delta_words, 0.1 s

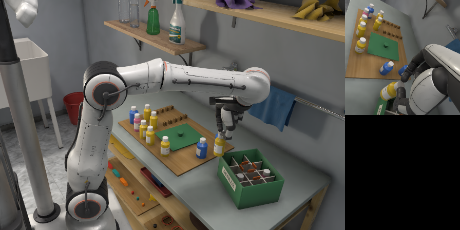R 206 576 879, 0 100 1, -13 -1 99, 5, tips 24 47 155, 25 84 157, 9 64 89, -14 61 80, -31 59 72. Base. Camera 787, 2 50 87, 100 -4 0

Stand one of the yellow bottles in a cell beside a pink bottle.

R right 40 down 4 near 33 tipnear 1 close 5t502518492i503483491m500500500r500500500l500499500 B500500500
